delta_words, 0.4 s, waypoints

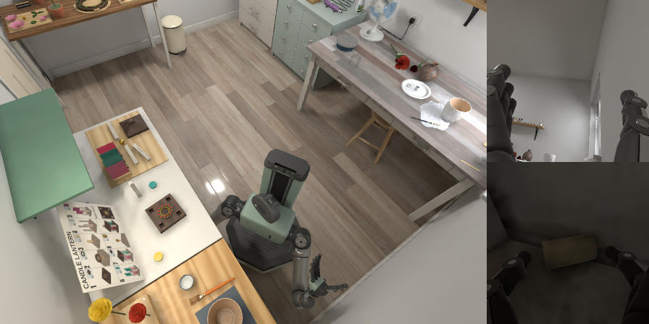R -631 1970 202, -62 30 -72, -78 -12 62, 89, tips 0 -54 145, 23 102 129, 0 52 146, -23 102 129. L 408 1199 206, 26 -89 38, 64 -14 -76, 126, tips 0 76 145, 23 -74 147, 0 -74 147, -23 -74 147. Base. Camera 2105, 3 84 53, 100 -3 0

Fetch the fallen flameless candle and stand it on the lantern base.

R left 13 down 11 near 13 tipaway 0 open 1t500500500i500500500m500500500r500500500 L right 0 tipaway 0i500500500m500500500r500500500 B500500500
